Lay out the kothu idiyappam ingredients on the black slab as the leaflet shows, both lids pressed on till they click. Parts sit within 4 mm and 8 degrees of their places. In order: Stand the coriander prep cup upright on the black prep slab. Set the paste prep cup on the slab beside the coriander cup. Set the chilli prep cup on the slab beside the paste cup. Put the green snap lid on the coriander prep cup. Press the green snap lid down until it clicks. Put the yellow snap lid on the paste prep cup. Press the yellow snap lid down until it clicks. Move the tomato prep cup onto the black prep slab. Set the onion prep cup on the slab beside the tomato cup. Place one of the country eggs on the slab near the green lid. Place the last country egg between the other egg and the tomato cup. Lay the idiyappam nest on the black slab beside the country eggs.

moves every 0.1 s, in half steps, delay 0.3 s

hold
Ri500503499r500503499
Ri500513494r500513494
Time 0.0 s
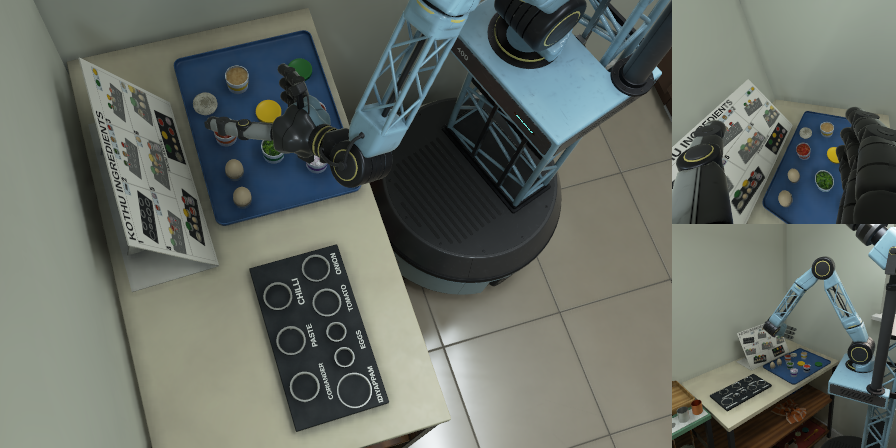C569 R481842444430540560571527565152t500408676i530590678m500590678r470590678e572724461

Ri500521490r500521490
Ri500528482r500528482
Ri500521485r500521485
Ri500512490r500512490
hold
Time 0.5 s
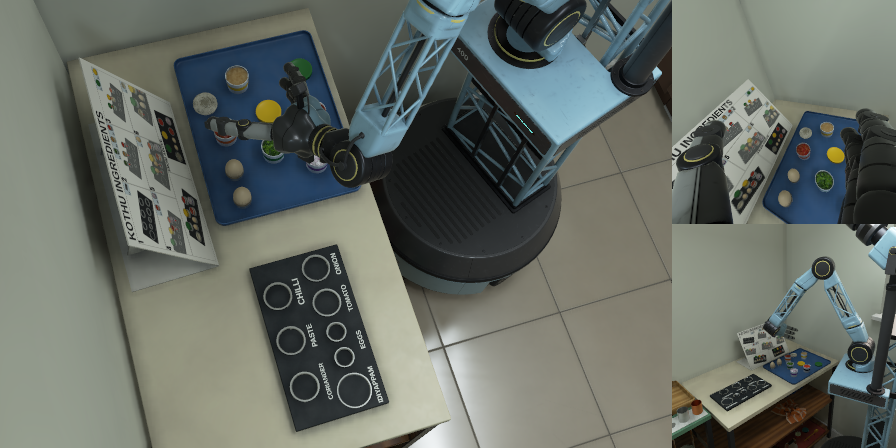C569 R481842444430540560571527565152t500408676i530606671m500590678r470606671e572724461

Ri500508494r500508494
Rt500496498i500506495m500498500r500506495
Rt500493495i500505495r500505495
Rt500500499i500504496m500485505r500504496
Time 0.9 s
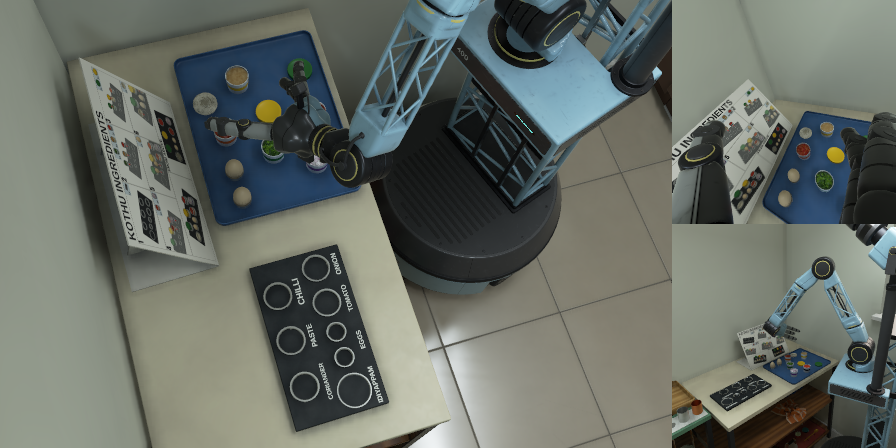C569 R481842444430540560571527565152t500407676i530618663m500590678r470618663e572724461

Rt500507503i500503497m500484505r500503497
Rt500512505i500506495m500485504r500506495
Rt500511505m500491502
Rm500494501
